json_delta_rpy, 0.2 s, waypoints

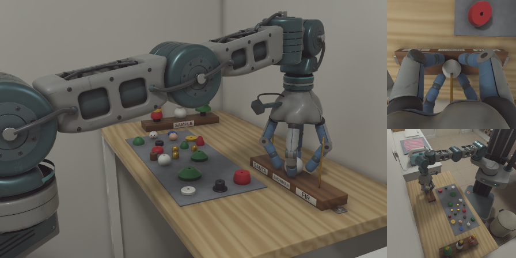R 504 -430 48, 0 0 -100, 100 10 0, 47, tips 0 -33 158, 33 0 158, 0 33 158, -33 0 158. Camera -289 -586 370, 85 43 -30, 44 -90 -2

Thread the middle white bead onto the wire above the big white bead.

{"arm": {"position": {"x": 0.3, "y": -0.2, "z": 31.7}, "rotation": {"roll": 0.0, "pitch": -0.1, "yaw": 0.0}, "thumb": {"thumb_x": 0.0, "thumb_y": 0.4, "thumb_z": 0.0}, "index": {"index_x": -0.8, "index_y": 0.0, "index_z": 0.0}, "middle": {"middle_x": 0.0, "middle_y": -0.7, "middle_z": -0.1}, "ring": {"ring_x": 0.8, "ring_y": 0.0, "ring_z": 0.0}}}
